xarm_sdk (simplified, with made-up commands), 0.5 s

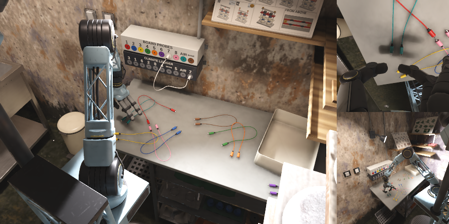R 557 360 102, -9 -3 -100, -7 -100 3, 24, tips 0 -25 158, 30 125 157, 0 23 160, -30 125 157. Base. Camera -249 -486 1239, 59 37 -72, 52 -85 -2
arm.set_servo_cartesian([557.5, 360.3, 102.1, 178.1, 5.0, -4.4])
arm.set_gripper_position(137)
arm.move_thumb(0.0, -24.8, 157.8)
arm.move_index(30.3, 124.5, 156.8)
arm.move_middle(0.0, 23.0, 159.7)
arm.move_ring(-30.3, 124.5, 156.8)
base.move(0.0, 0.0, 0.0)

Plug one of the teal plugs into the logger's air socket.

arm.set_servo_cartesian([556.5, 360.2, 92.0, 178.2, 4.6, -4.4])
arm.set_gripper_position(136)
arm.move_thumb(0.0, -24.6, 157.8)
arm.move_index(30.3, 124.3, 157.0)
arm.move_middle(0.0, 23.3, 159.9)
arm.move_ring(-30.3, 124.6, 156.8)
